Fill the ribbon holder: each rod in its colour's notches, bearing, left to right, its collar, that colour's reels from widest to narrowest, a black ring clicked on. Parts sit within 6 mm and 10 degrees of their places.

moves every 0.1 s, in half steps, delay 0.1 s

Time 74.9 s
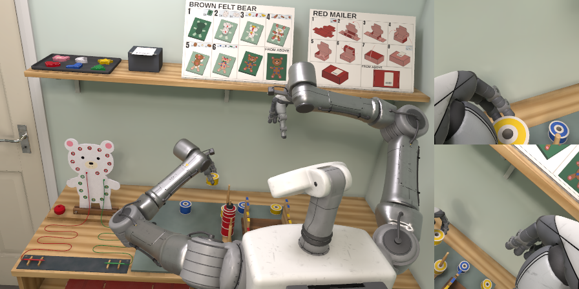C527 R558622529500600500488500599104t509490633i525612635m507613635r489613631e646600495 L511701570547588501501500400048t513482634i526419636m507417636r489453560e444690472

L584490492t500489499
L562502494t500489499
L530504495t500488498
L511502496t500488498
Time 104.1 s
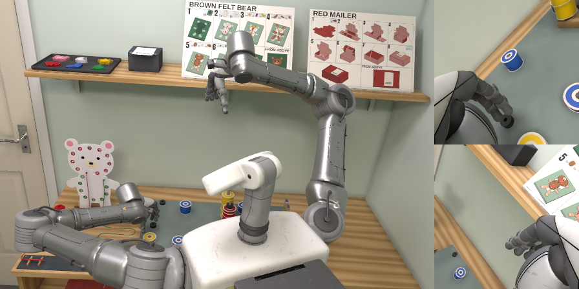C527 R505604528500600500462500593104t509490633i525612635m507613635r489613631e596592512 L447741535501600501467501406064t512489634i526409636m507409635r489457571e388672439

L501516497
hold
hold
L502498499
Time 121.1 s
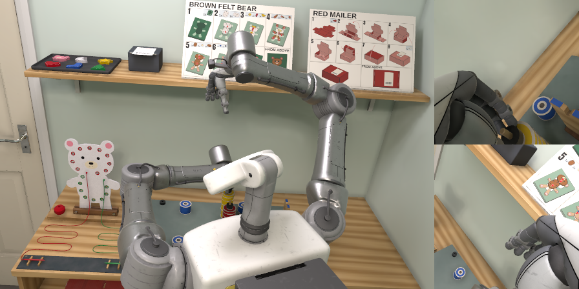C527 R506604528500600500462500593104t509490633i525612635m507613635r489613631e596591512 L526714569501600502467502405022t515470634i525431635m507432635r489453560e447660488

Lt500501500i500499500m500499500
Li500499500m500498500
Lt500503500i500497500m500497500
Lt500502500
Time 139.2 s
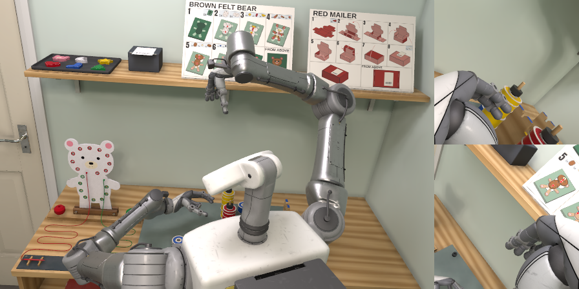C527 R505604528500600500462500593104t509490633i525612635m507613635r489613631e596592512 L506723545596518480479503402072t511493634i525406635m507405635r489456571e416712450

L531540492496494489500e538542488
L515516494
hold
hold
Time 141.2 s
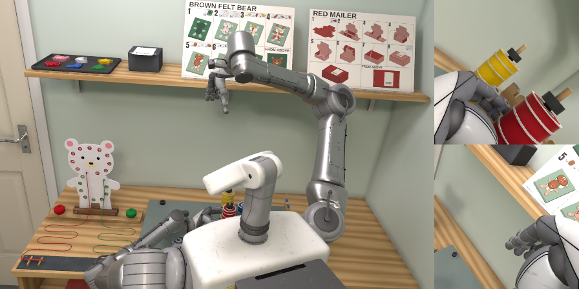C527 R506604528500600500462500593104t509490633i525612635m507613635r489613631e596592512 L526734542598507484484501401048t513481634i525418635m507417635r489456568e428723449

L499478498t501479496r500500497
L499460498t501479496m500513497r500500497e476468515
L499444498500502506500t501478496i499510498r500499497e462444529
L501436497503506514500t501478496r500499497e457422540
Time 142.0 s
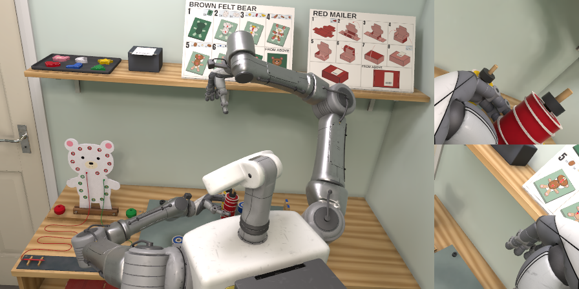C527 R505604528500600500462500593104t509490633i525612635m507613635r489613631e596592512 L526718542595522479478500402047t513482634i526420635m507418635r489455561e416698461

L516454496510510537500t501478496
L518464496512508536500t501478496e509376540
L526476490513506536500t501478496e518416530
L532484488514504537500t501478496e520466520
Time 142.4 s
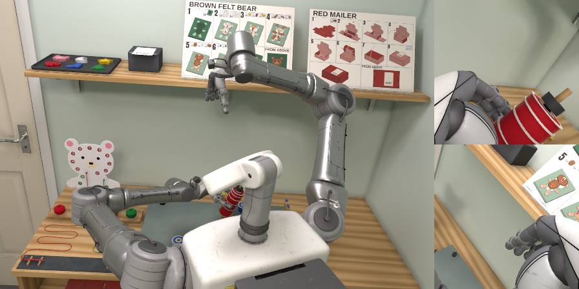C527 R506604528500600500462500593104t509490633i525612635m507613635r489613631e596592512 L528710542585547475471501404047t513482634i526420635m507418635r488453560e415669471

L538492488513500536500t501478496e526504518
L543498488515498535500t501478496e534514521
L547506489515496535500t501478496
L551510487515494535500t501478496
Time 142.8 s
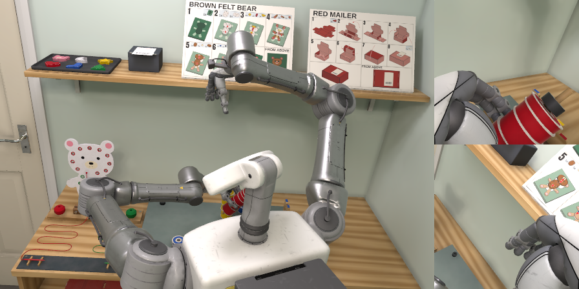C527 R505604528500600500462500593104t509490633i525612635m507613635r489613631e596592512 L535709540569569480469503405047t513482634i526420635m507418635r488453560e420666475

L553514487515492535500t501478496
L553516487515490535500t501478496
L552518485513488534500t501478496
L550520485513486534500t501478496
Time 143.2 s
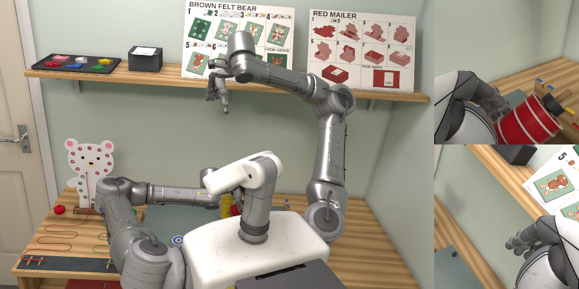C527 R506604528500600500462500593104t509490633i525612635m507613635r489613631e596592512 L545713539551586491474506404047t513482634i526420635m507418635r488453560e431668481

L550520485513486534500t500478496
L555520486513484534500t500478496e596478532
L565526484510482533500t500478496e614484530
L573534483510480533500t500478496e629486524
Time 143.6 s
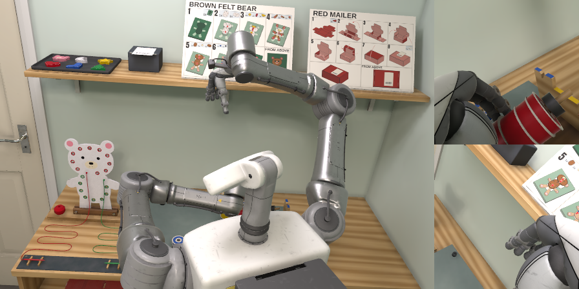C527 R506604528500600500462500593104t509490633i525612635m507613635r489613631e596592512 L554718537530595503482509402047t513482634i526420635m507418635r488453560e448666488

L571534484508480531500t500478496
L561528486508480531500t500478495
L543526488507478529500t500478495m500512497
L527526492505480526500t500478496e595516492
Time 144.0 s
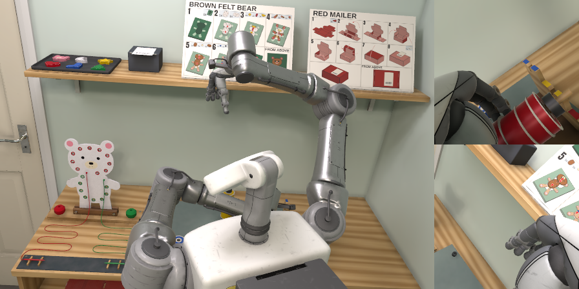C527 R506604528500600500462500593104t509490633i525612635m507613635r489613631e596592512 L567725535507599511494512401047t513482634i526420635m507418635r488453560e474664491

L511534494502488516500t500478496e554534490
L502540495t500478496e522544492
L497530497t500478496e507534495
L497510499502500499500t500478496
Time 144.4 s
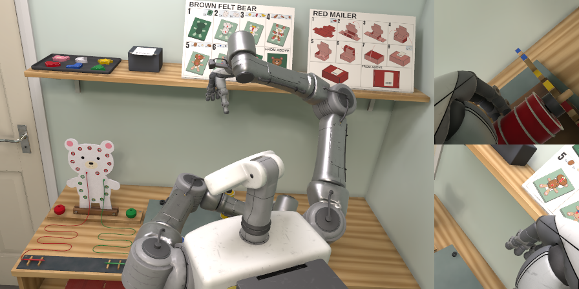C527 R506604528500600500462500593104t509490633i525612635m507613635r489613631e596592512 L571732534493599514502514401047t513482634i526420635m507418635r488453560e487669489

L499498498t500478496
Lt500478496
Lt500478496
Lt500478496
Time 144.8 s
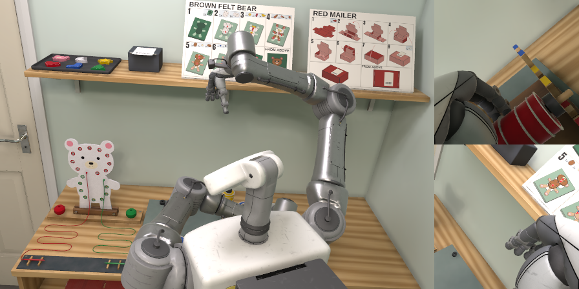C527 R506604528500600500462500593104t509490633i525612635m507613635r489613631e596592512 L571734534493599514502514401047t513482634i526420635m507418635r488453560e487671489

Lt500478496
Lt500478496e499512498
Lt500478496e496528495
Lt500478496e495544491
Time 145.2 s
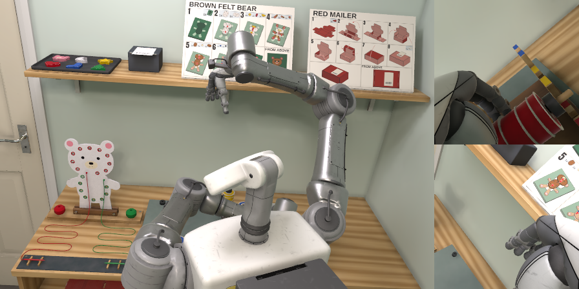C527 R506604528500600500462500593104t509490633i525612635m507613635r489613631e596592512 L570734534493599514502515401047t513482634i526420635m507418635r488453560e487671489

L499504496501498502500t500478496
L497516497500496504500t500478496
L497524499500496506500t500478496e518500497
L497526499t500478496
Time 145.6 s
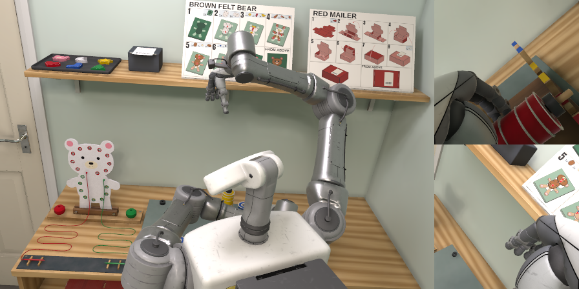C527 R506604528500600500462500593104t509490633i525612635m507613635r489613631e596592512 L570736534491599514503514401047t513482634i526420635m507418635r488453560e487678487

L497524499t500478496e504520494
L497524499t500478495e501532491
L499524498t500486498i499506499m500507498e501528491
L499524496t500498500i500501500m500501500e505512496
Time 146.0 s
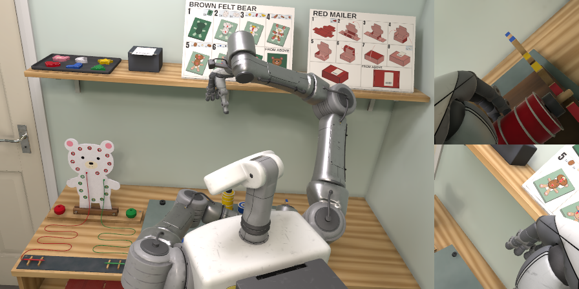C527 R506604528500600500462500593104t509490633i525612635m507613635r489613631e596592512 L570742534490598514504514401047t513482634i526420635m507418635r488453560e489681486

L499518496t500501500i500499500m500499500e506502500
L499508498e504498500
Lt500500499i500499500m500499500e504500500
Lt500501500i500499500m500499500
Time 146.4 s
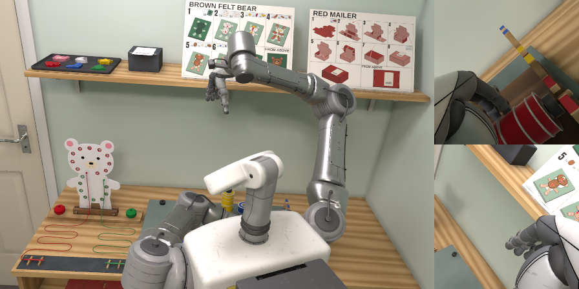C527 R506604528500600500462500593104t509490633i525612635m507613635r489613631e596592512 L570745534490598514504514401051t513484634i526418635m507417635r488453560e489682486

Lt500503500i500496500m500496500
Lt499504500i500494500m500495500r500502504
Lt500502500r501503507
Li500497500r501503507
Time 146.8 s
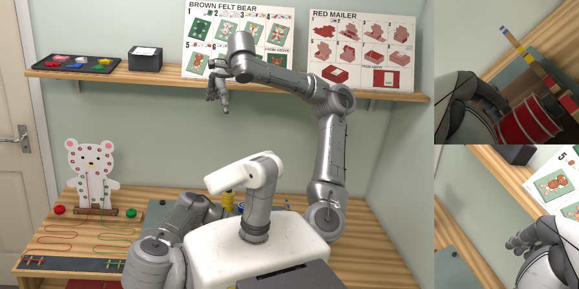C527 R506604528500600500462500593104t509490633i525612635m507613635r489613631e596592512 L570745534490598514504514401059t512488634i526414635m507412635r489454562e489682486

Lt500499500r500501506
Lr500500504
Lr500500503
hold
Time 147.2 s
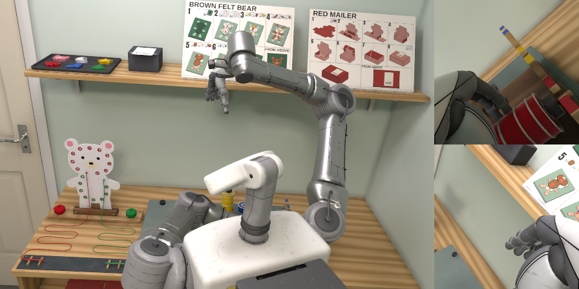C527 R506604528500600500462500593104t509490633i525612635m507613635r489613631e596592512 L570745534490598514504514401060t512487634i526412635m507411635r489456570e489682486

hold
hold
hold
L497472499e500462511
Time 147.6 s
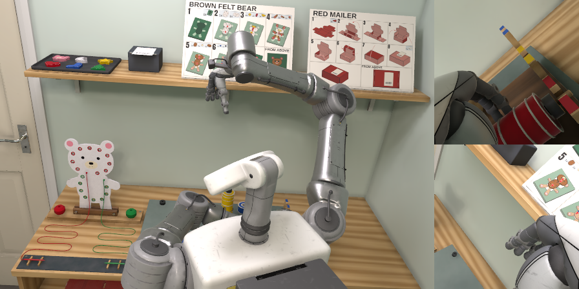C527 R506604528500600500462500593104t509490633i525612635m507613635r489613631e596592512 L570745534490598514504514401060t512487634i526412635m507411635r489456571e489682486

L497442499e501422519
L499408496e500392522
L500390496e502388516
L499380496e495396510
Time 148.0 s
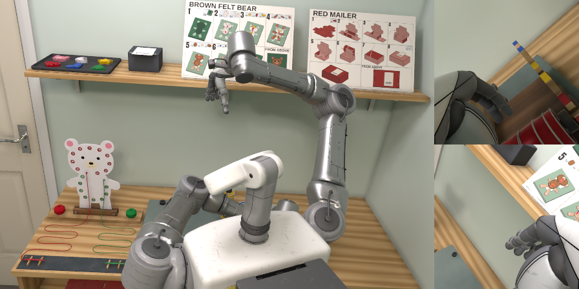C527 R506604528500600500462500593104t509490633i525612635m507613635r489613631e596592512 L570733534490598514503515401060t512487634i526412635m507411635r489456571e489669489

Re501500502 L499378496e495406504
L499380496e496410500
L499384496e499418496
L499404498e496438495
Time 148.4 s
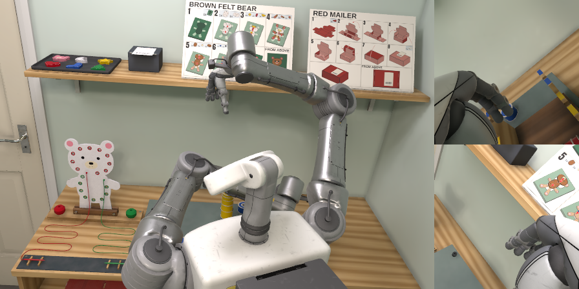C527 R506604528500600500462500593104t509490633i525612635m507613635r489613631e596592512 L570708534490598514504515401060t512487634i526412635m507411635r489456571e488648490

L499430498e498452494
L499464498e502468495
hold
hold
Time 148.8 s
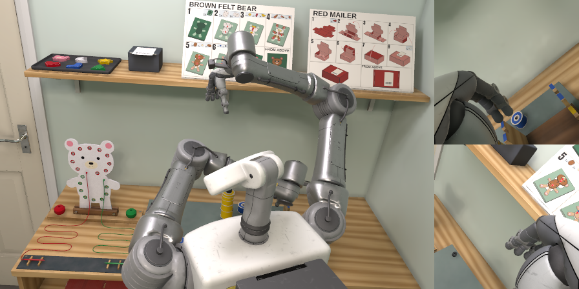C527 R506604528500600500462500593104t509490633i525612635m507613635r489613631e596592512 L570696534490598514503514401060t512487634i526412635m507411635r489456571e488637489

L499498496
hold
B499499498
B495491486
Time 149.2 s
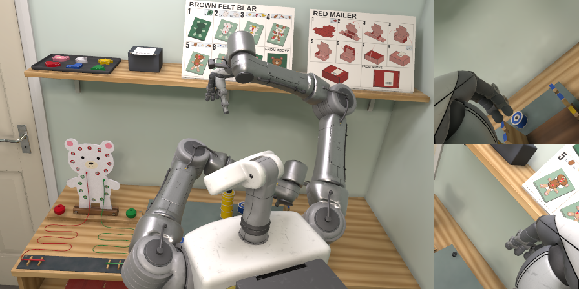C527 R506604528500600500462500593104t509490633i525612635m507613635r489613631e596592512 L570696534490598514504514401060t512487634i526412635m507411635r489456571e488637489

B488480468
B481469452
B477465444
B477465445
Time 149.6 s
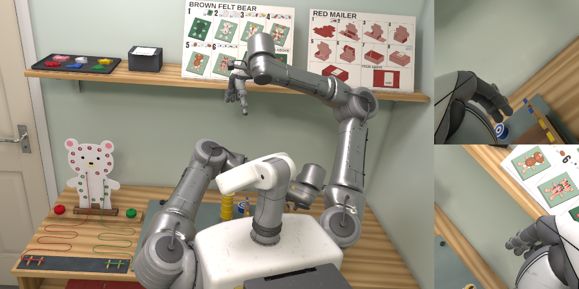C527 R528604529501600500471500596104t509490633i525612635m507613635r489613631e613591505 L593696528492599515494514401060t512487634i526412635m507411635r489456571e503637491

B482473456
B490484475
L478496504
hold
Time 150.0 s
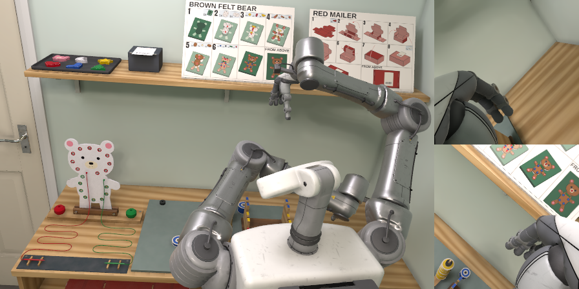C527 R557604525499600500482500598104t509490633i525612635m506613635r489613631e638591492 L620696518492598516483515403060t512487634i526412635m507411635r489456571e528636491

hold
hold
hold
hold
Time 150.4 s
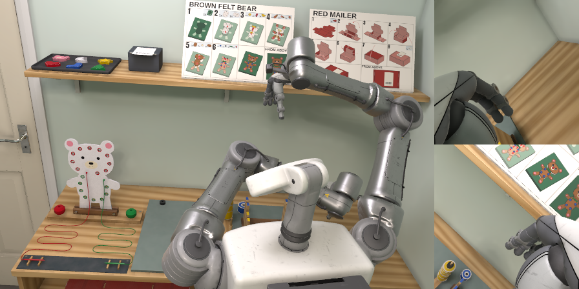C527 R553604527500600500482500598104t509490633i525612635m506613635r489613631e639592492 L618697519493599516483514402060t512487634i526412635m507411635r489456571e528637491

hold
hold
hold
hold
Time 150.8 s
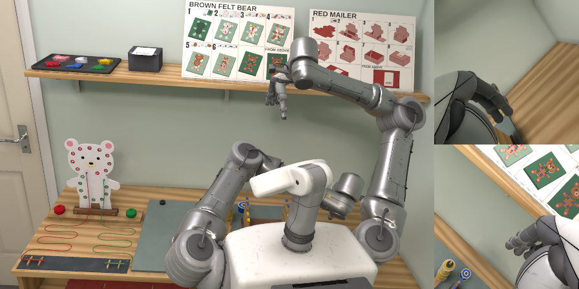C527 R553604526500600500481500598104t509490633i525612635m506613635r489613631e639592492 L618696519493598516484514402060t512487634i526412635m507411635r489456571e528637491

R502500495 L502500495
R500510496e499514503 L500510496e500514500
R497526497e499532503 L497526499e498530501
R495542498e499546503 L496540500e498546501
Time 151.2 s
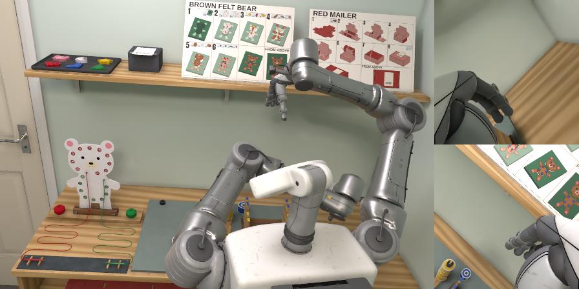C527 R554606526500600500482500598104t509490633i525612635m506613635r489613631e639592492 L618698519493598516483514402060t512487634i526412635m507411635r489456571e529637491

R497548497e501550504 L497546499e500550500
R499544496e501548504 L499544498e500548500
R500532496e498542501 L499534496e500540500
R499516496 L499516496
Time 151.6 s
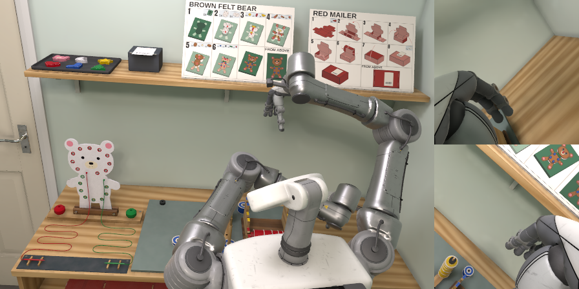C527 R554615526500600500482500598104t509490633i525612635m506613635r489613631e639601492 L618708519493598516483514402060t512487634i526412635m507411635r489456571e528647491

hold
hold
hold
hold
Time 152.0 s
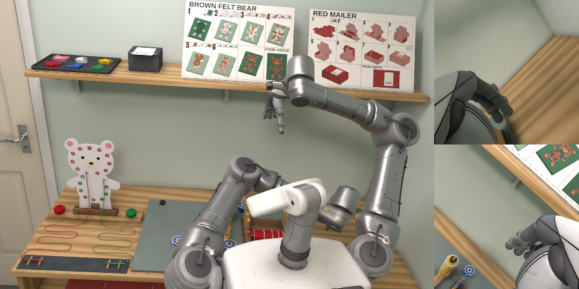C527 R554617526500600500481500598104t509490633i525612635m506613635r489613631e639604492 L618709519493598516483514402060t512487634i526412635m507411635r489456571e528649491

L480504514499496498500t500501500i500498500m500499500e485480501
L459508533500492494500t500502500m500498500e469480508
L435512554498484490500e444496517
L423518568497480486500e432522524
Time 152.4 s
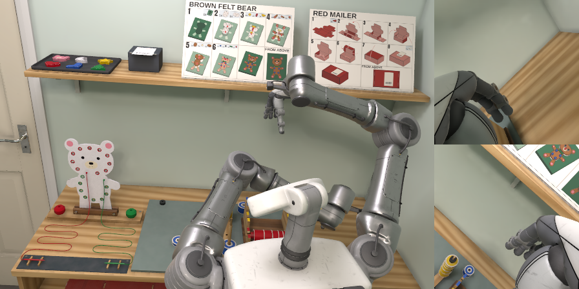C527 R554617526500600500482500598104t509490633i525612635m506613635r489613631e639604492 L613710524495599515488515402062t512488634i526410635m507410635r489456571e525646492

L415522575496476484500e427528523
L415522575496474484500e426530519
L416522572496472482500e429532516
L414522573497470482500e432534513
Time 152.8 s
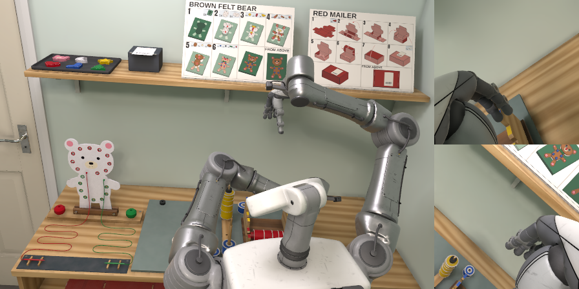C527 R554617526500600500482500598104t509490633i525612635m506613635r489613631e639604492 L597715539503599512506512401063t512489634i526410635m507410635r489456571e511651496

L414522573497468480500
L414522573497468480500e434552508
L414520573497468480500
L412522574495468481500
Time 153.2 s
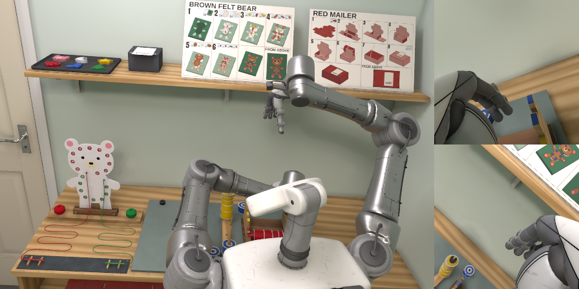C527 R554617526500600500482500598104t509490633i525612635m506613635r489613631e639604492 L580720555515598511529506405063t512489634i526410635m507410635r489456571e496658499

L414522573497468480500
L416522572497468480500
L416522572497470482500e467530497
L416522572498472484500e473524495
